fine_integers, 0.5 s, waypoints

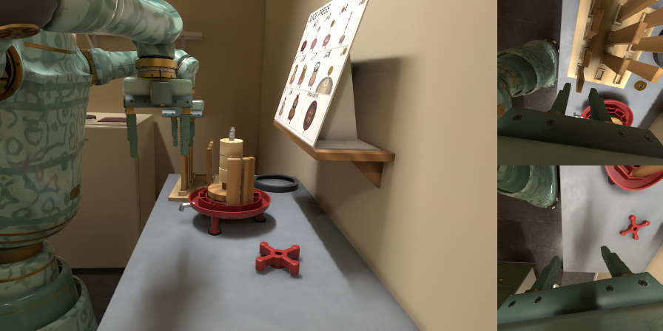R 394 -227 230, 4 -12 -99, 95 30 0, 76. L 403 174 169, 0 0 -100, 100 -7 1, 35. Base. Camera 485 -851 362, 10 96 -24, 99 -10 4
39401,-22695,23002,18009,24499,-1139,7599,40277,17375,16936,22902,21410,8,3491,0,0,0

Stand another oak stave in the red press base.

39396,-22682,23008,18007,24499,-1139,7599,40276,17279,13699,22900,21542,-120,3491,6,12,0
